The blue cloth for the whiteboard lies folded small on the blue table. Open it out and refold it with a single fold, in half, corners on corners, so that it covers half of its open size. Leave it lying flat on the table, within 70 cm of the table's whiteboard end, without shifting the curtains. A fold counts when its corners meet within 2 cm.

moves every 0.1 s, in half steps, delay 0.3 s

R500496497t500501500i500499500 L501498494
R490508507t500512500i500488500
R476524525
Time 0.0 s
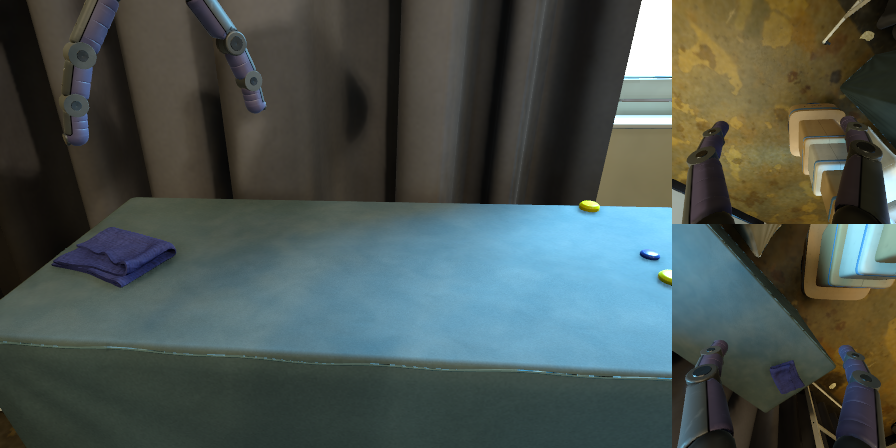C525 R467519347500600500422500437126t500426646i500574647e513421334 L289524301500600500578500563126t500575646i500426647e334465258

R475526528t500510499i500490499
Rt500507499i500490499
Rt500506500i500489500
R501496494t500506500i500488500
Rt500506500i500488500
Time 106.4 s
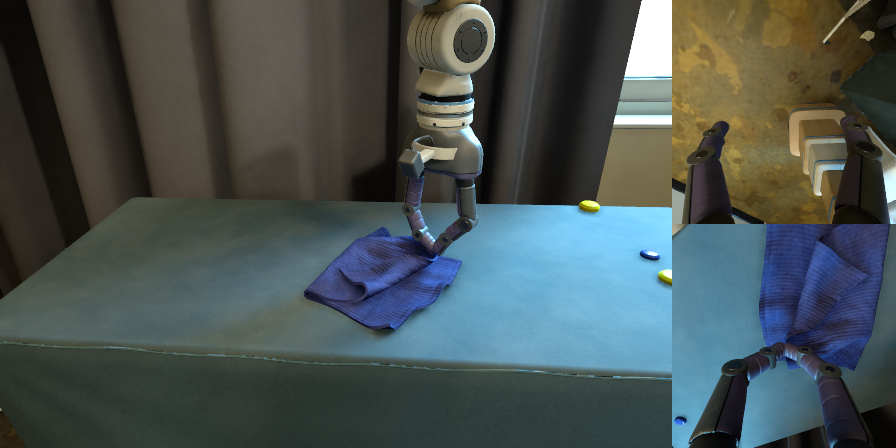C525 R529569380500600500422500562000t500495645i500504646e534468334 L289524301500600500578500563126t500575646i500426647e334465258

R465482489500466500500t500499496i500495494
R466492490500464500500t500483500i500516500
R466496490500464500500t500483501i500519502
R466496487500466500500
R467496489500466500500t500495501
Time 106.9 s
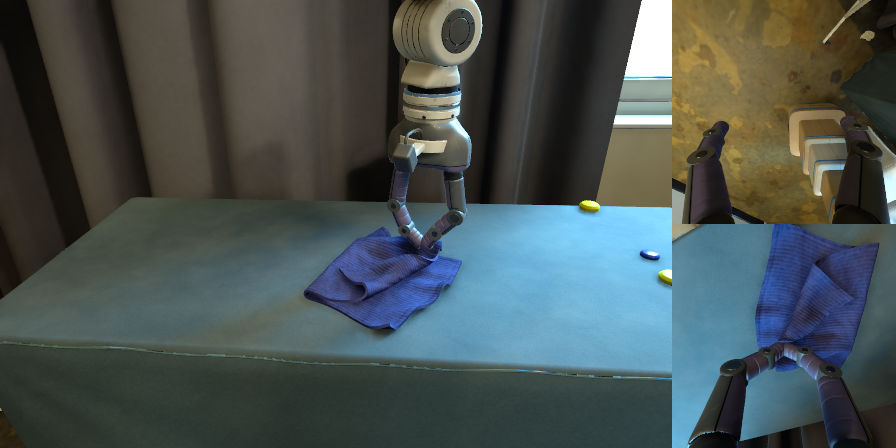C525 R524566378500600500412500548000t500493645i500504645e535467333 L289524301500600500578500563126t500575646i500426647e334465258

R467496489500464500500i500503500
R467496489500466500500t500501500
R465498489500466500500i500499500
R465498489500466500500i500499500
R467496489500466500500
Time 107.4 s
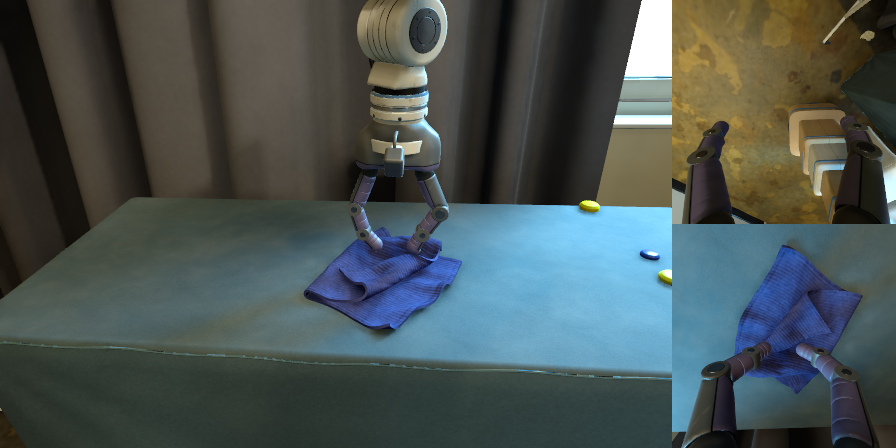C525 R516566376500600500401500517029t500477646i500522647e535467334 L289524301500600500578500563126t500575646i500426647e334465258

R467496489500466500500t500501500i500499500
R469496491500468500500
R480496492500480500500
hold
hold
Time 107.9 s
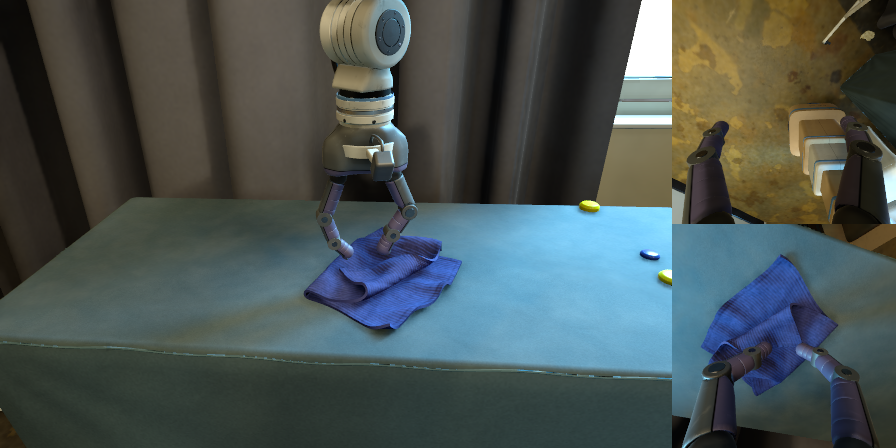C525 R507566374500600500401500485027t500478646i500522647e533468336 L289524301500600500578500563126t500575646i500426647e334465258

hold
R505508489
R509518481
R507520483
R505518489
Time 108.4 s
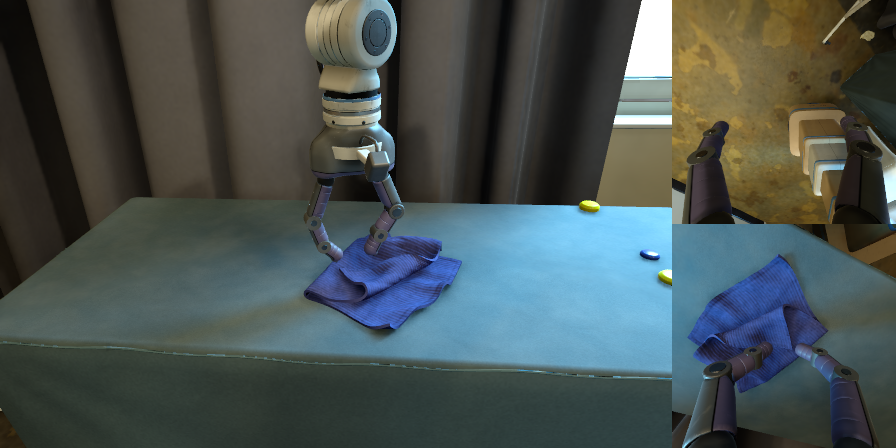C525 R504566373500600500403500476026t500479646i500521647e532469336 L289524301500600500578500563126t500575646i500426647e334465258

R503518493
R500516497
R499508498
hold
hold
